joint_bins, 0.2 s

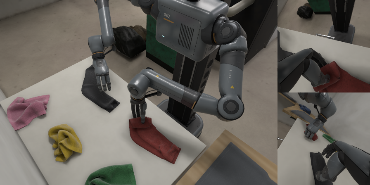R joints 50 99 -82 138 81 -8 -10, 439 -182 202, 12 21 -97, 52 82 25, 57, tips 17 10 124, 27 83 125, 6 84 125, -16 84 121. L joints 43 42 -61 119 63 -91 -48, 436 75 151, 30 42 -86, 49 71 51, 31, tips 17 -23 123, 26 -70 125, 6 -71 124, -15 -70 121. Torso joints 639. Base. Camera 840 459 953, -47 -48 -74, -71 71 0

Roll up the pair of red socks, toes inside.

128 128 128 128 128 128 128 152 128 128 128 128 128 128 128 128 128 128 128 128 128 127 127 128 127 127 129 66 128 126 128 128 130 128 128 131 128 128 130 128 128 128 128 128
